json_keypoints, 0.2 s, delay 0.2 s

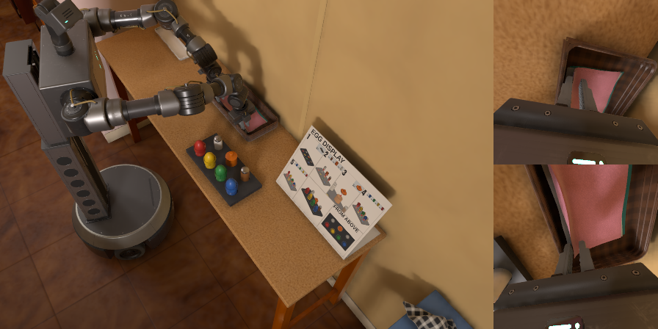R 687 -152 43, 16 7 -98, 92 35 18, 14. L 615 39 43, 17 7 -98, 92 34 18, 14. Camera 373 -1349 1486, 15 56 -82, 97 -25 1
{"right": {"points": [666.8, -159.7, 161.2, 670.9, -157.8, 40.1, 702.1, -145.9, 46.1]}, "left": {"points": [595.4, 31.4, 160.9, 631.1, 45.2, 45.9, 599.6, 33.5, 39.8]}}

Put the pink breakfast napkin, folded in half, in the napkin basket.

{"right": {"points": [667.8, -159.6, 175.9, 669.2, -159.1, 54.7, 700.6, -147.1, 59.9]}, "left": {"points": [597.2, 31.8, 175.4, 629.5, 44.4, 59.3, 597.8, 32.7, 54.2]}}
